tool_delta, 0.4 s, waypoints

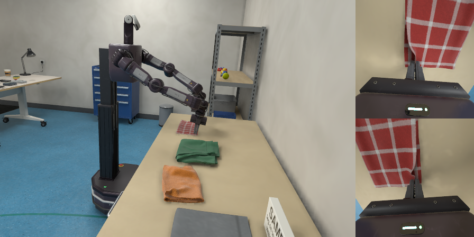R 163 598 1635, -15 99 2, 98 15 -14, 2. L 190 598 1916, -9 100 1, -99 -9 14, 2. Base. Camera 1417, 2 29 96, 100 -6 0

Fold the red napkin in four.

R500500501500500500505 L499500500501500500505 B500500500
